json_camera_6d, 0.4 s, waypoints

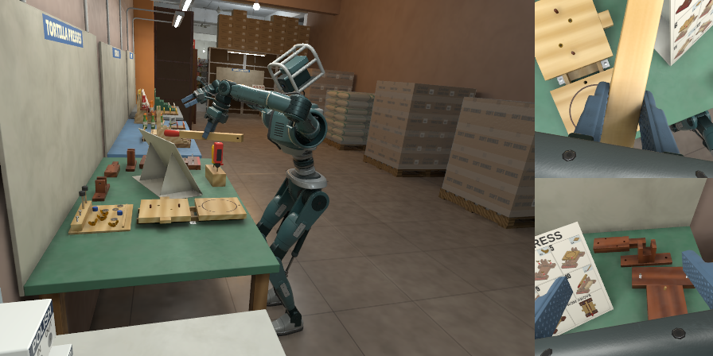R -465 -425 1945, -87 48 -12, -35 -42 84, 110. L -246 -178 1413, -45 82 36, 28 -25 93, 30. Base. Camera 1387, 8 -95 -29
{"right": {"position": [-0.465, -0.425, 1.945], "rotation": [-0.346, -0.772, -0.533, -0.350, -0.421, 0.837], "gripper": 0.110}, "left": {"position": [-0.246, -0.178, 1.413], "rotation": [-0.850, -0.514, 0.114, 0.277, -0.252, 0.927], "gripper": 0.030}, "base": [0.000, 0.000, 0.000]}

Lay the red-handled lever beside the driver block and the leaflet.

{"right": {"position": [-0.465, -0.425, 1.946], "rotation": [-0.346, -0.773, -0.533, -0.350, -0.420, 0.837], "gripper": 0.110}, "left": {"position": [-0.247, -0.198, 1.512], "rotation": [-0.803, -0.552, 0.226, 0.409, -0.235, 0.882], "gripper": 0.018}, "base": [0.000, 0.000, 0.000]}
